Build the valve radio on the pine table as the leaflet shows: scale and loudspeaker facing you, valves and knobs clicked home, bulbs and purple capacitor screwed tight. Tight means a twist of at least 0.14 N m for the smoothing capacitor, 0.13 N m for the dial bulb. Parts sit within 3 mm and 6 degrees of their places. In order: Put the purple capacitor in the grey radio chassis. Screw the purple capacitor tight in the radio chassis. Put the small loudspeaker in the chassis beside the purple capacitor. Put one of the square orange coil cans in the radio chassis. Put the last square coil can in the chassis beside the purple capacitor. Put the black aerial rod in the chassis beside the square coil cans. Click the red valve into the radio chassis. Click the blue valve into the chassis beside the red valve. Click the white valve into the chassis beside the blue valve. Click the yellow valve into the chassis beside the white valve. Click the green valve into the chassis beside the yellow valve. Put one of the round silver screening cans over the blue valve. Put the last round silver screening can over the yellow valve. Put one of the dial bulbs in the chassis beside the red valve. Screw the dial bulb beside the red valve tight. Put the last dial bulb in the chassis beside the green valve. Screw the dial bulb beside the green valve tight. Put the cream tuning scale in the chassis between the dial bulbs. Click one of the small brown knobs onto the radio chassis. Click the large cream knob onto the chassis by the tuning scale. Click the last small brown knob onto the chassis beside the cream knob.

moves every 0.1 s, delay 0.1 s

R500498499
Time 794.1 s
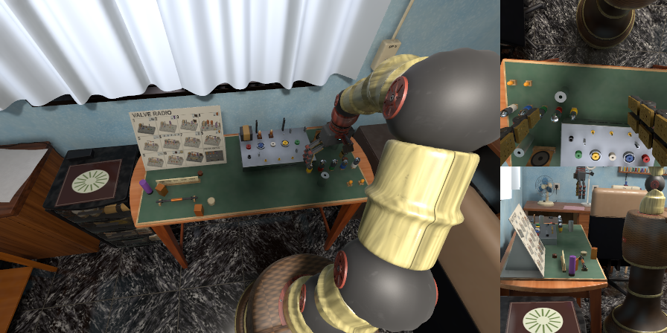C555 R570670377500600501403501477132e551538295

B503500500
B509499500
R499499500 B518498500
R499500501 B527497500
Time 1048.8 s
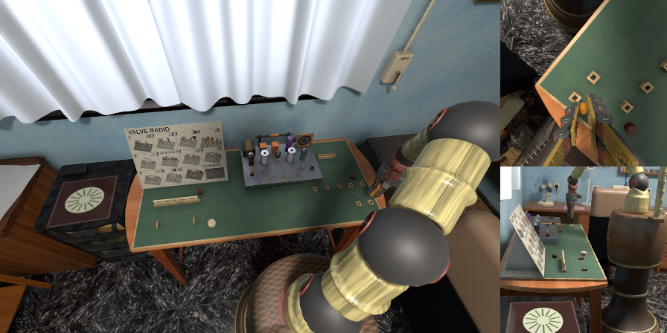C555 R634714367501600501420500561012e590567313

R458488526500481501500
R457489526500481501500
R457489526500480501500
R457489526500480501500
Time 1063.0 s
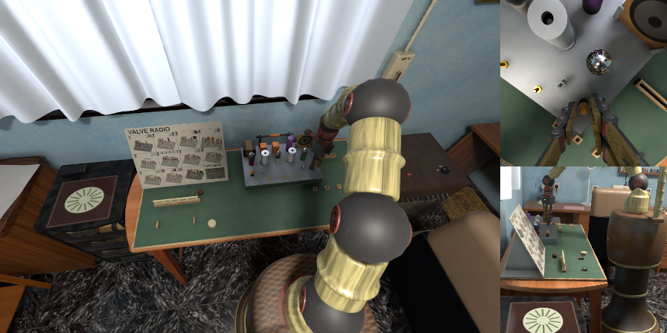C555 R576714404500600500558500581022e560570332

R499498499500442500500
R499498498500442501500
R499498498500441501500
R500498499501441500500
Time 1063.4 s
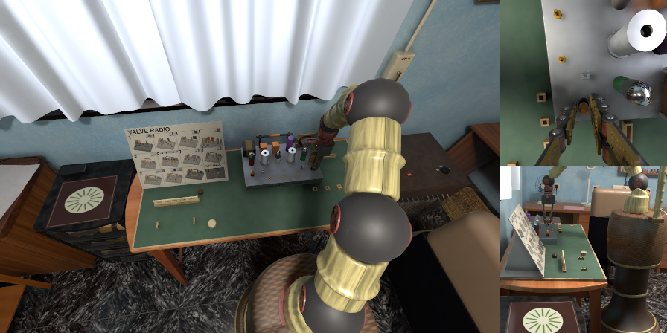C555 R576714404500600500479500598022e560570332

R500499499501441500500
R499498499500442500500
R499498499500442500500
R499498499500442500500
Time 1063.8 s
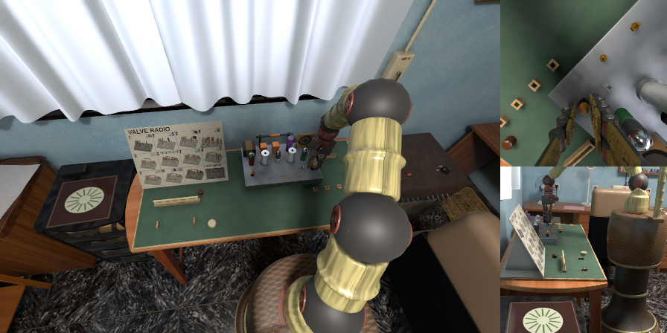C555 R576714404500600500414500550022e560570332

R500498498500441501500
R500498499500441501500
R500498499501442500500
R499499499501442500500
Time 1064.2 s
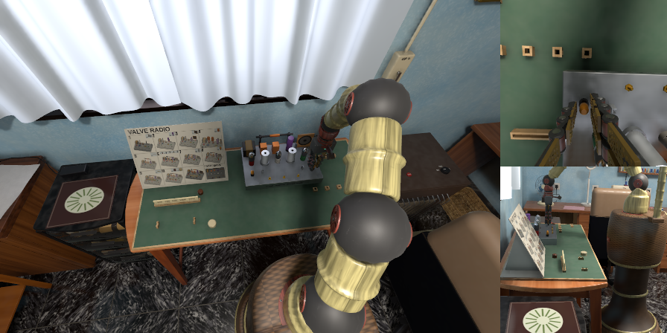C555 R576714404500600500405500470022e560570332

R498498499500441500500
R499498499500441500500
R500498499501442500500
R500498498501442500500
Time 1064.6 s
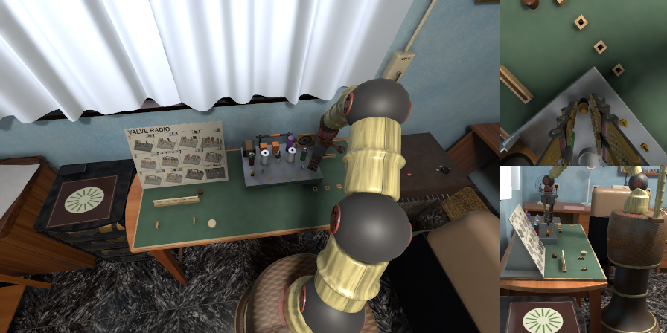C555 R576714404500600500458500409022e560570332

R499498499500442500500
R499498499500441500500
R499498499500445501500
R499498499500465500500
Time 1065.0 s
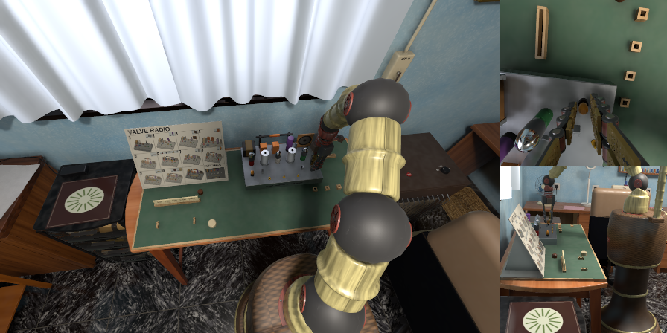C555 R576714404500600500538500408022e560570332

R500498499500486500500
hold
R500498499501500500478
hold
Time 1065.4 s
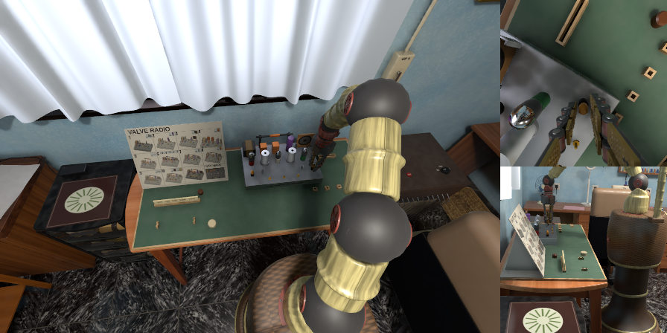C555 R576714404500600500565500424022e560570332

R499498498
hold
hold
hold
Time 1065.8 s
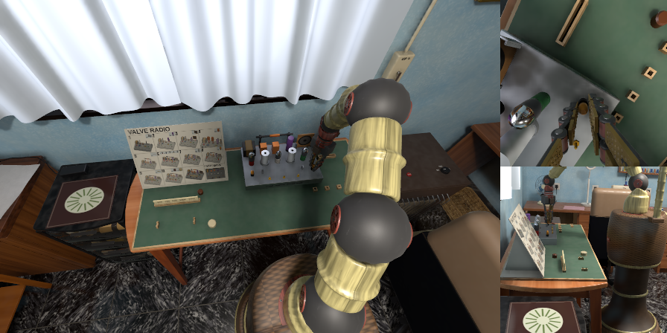C555 R576714404500600501565500424015e560569332

hold
hold
R500498498500504500500
R500498498499523500500
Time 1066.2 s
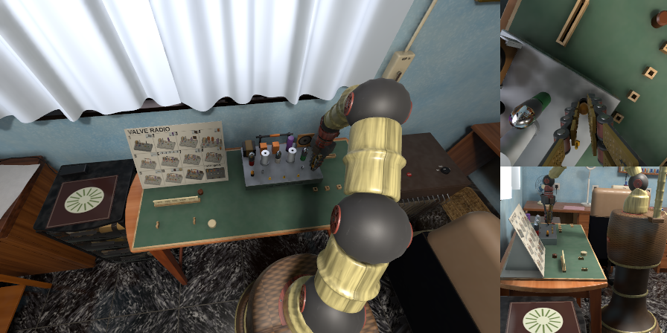C555 R576714404500600501565500424013e560569332

R500498498499544500500
R500498498499556500500
R499498498500559499500
R499498498499559499500
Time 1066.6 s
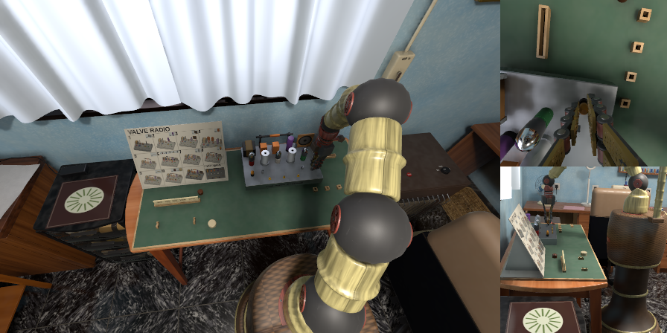C555 R576714404500600500520501402012e560569332

R499498498499559500500
R499498498500559500500
R499498498500559500500
R499498499499558500500
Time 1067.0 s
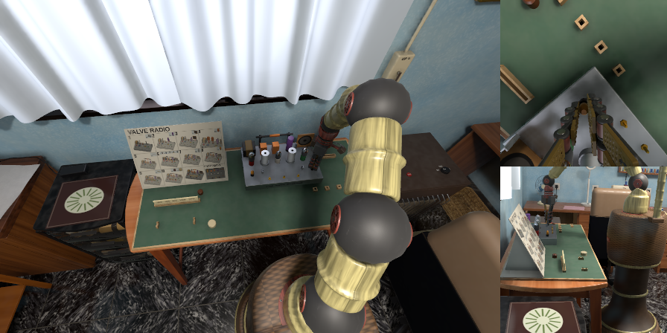C555 R576714404500600501440501420012e560569331

R499498499499558500500
R499498499500558500500
R499497499500559500500
R500497499500559500500
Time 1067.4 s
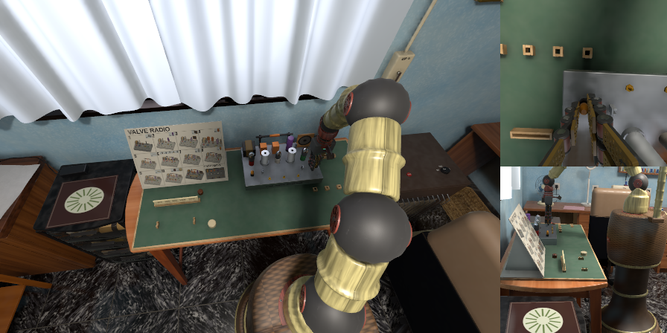C555 R576714404500600500401500489012e560569332

R499497499500559500500
R500497499500558500500
R500497499500558500500
R500497499500559500500
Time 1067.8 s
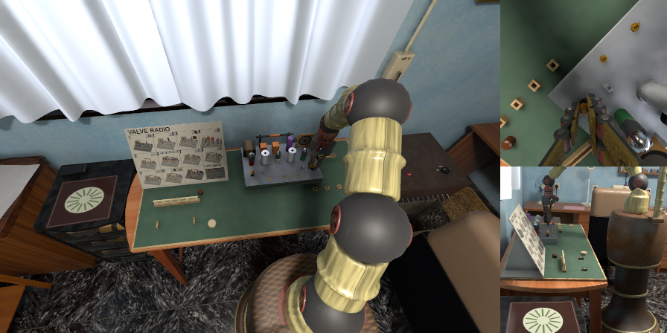C555 R576714404500600500425500566012e560570332

R500497499500559499500
R500497499499558499500
R500497499499558499500
R500497499500559500500
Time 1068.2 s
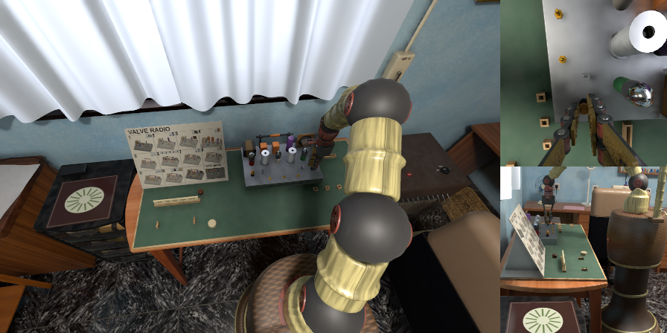C555 R576714404500600500499500600012e560570332

R500497499500559499500
R500497499500558499500
R500497499499558499500
R500497499500559500500
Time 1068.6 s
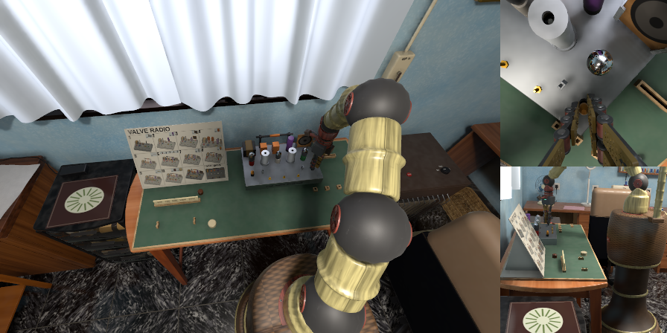C555 R576714404500600500573500568012e560570332

R500497499500555500500
R500497498500535499500
R500497498499514499500
hold
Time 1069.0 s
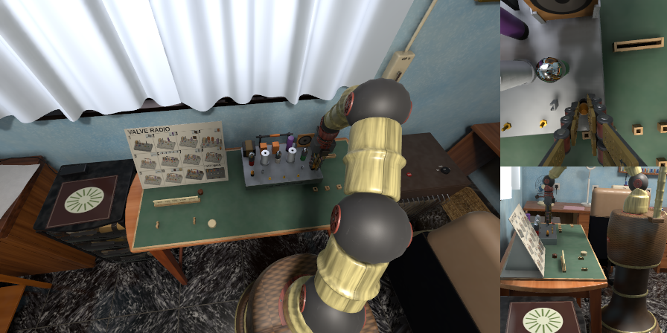C555 R576714404500600501600500504012e560570332

hold
R500496498500499500510
hold
hold
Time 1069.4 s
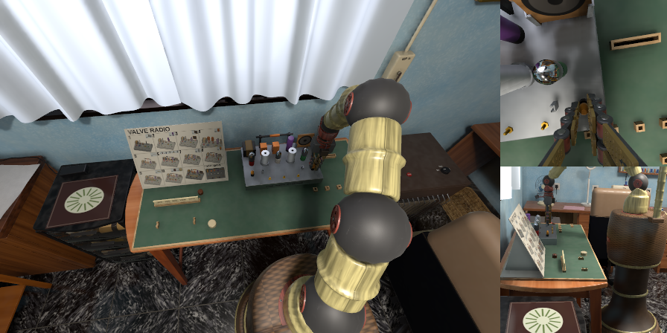C555 R576714403500600501600500501012e560569332

hold
hold
hold
hold
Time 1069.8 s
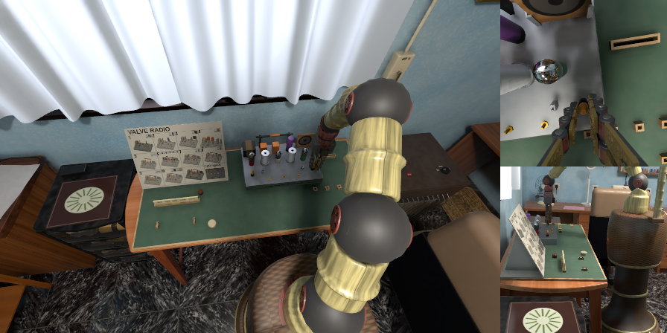C555 R576714404500600501600500502019e560569331

hold
R499499499500496500500
R499499499500477500500
R500499499500456500500
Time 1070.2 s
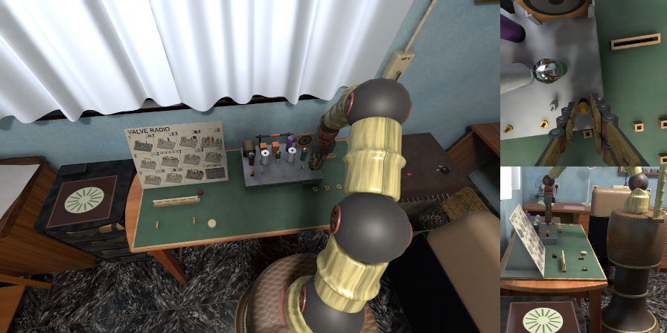C555 R576714404500600500600500504023e560569332

R500498499500444500500
R499498499500442500500
R499498499500442501500
R499498498500442501500
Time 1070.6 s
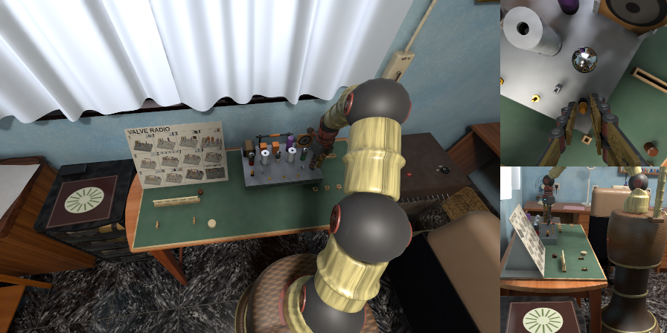C555 R576714404500600500574500568023e560570332

R500498499501441501500
R500498499501441500500
R500498499500442500500
R499498498500442500500
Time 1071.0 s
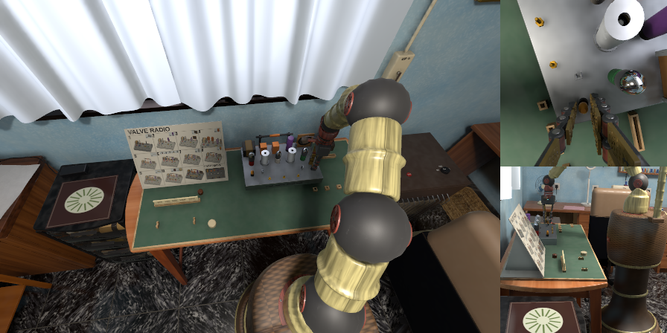C555 R576714404500600500500500600023e560570332

R499498499500441500500
R499498499500441500500
R499498499500442501500
R499498499500442501500
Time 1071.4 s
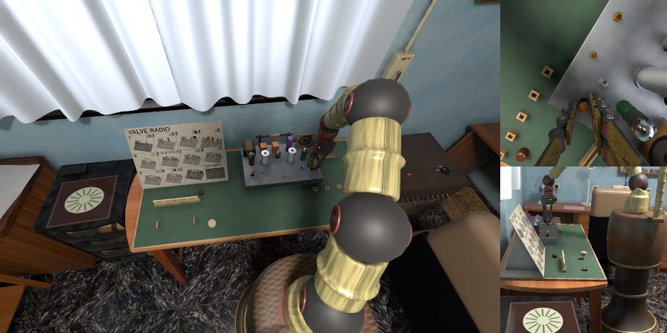C555 R576714404500600500426500567023e560570332

R500498499501442500500
R500498499501441500500
R499499498500441500500
R499498499500441500500
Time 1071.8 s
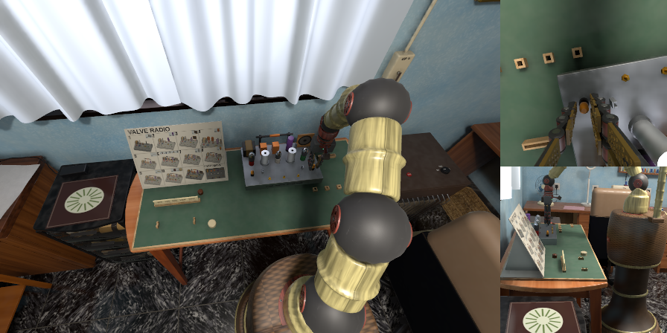C555 R576714404500600500400500491023e560569332

R499498499500442500500
R500498499500442500500
R500498499500442500500
R499498499501441501500
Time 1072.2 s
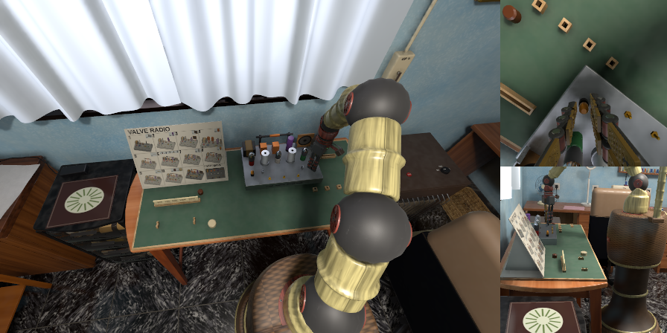C555 R576714404500600500440500420023e560570332

R499498499501441501500
R499499498500442500500
R500498499500442500500
R499498499500445500500
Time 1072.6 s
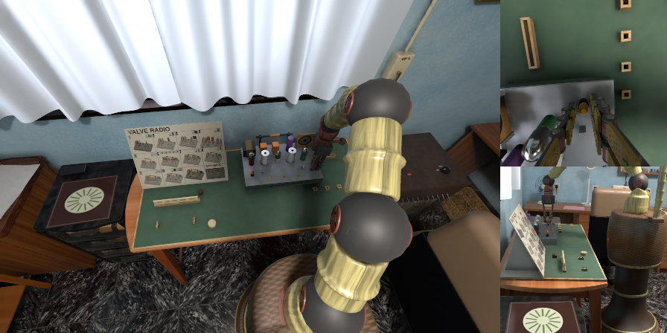C555 R576714404500600500518500402023e560570332

R499498499501464500500
hold
hold
R500498499500500500477
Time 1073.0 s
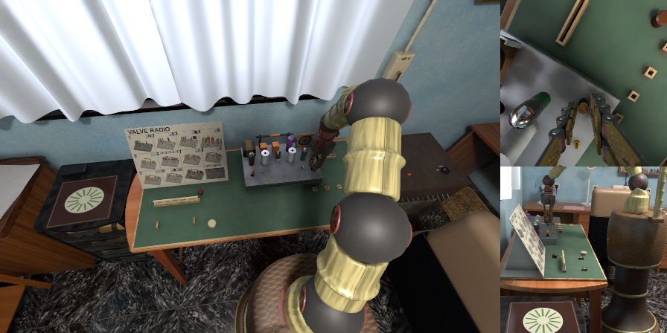C555 R576714404500600500565500424023e560569332

hold
hold
hold
hold
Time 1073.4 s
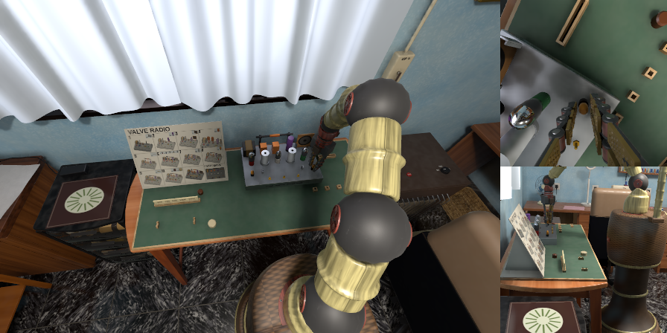C555 R576714404500600500565500424023e560570332

hold
hold
hold
hold
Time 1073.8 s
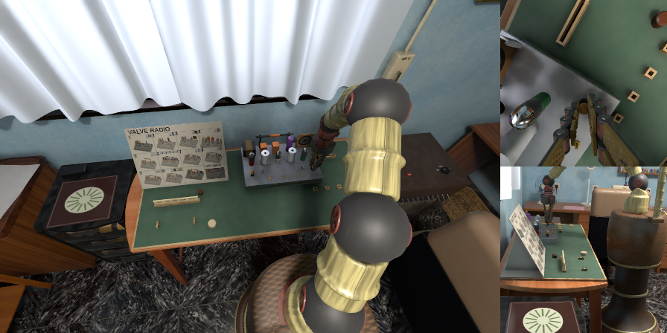C555 R576714404500600500565500424013e560570332

hold
R499498498500504500500
R499498498500523500500
R499498498500544500500
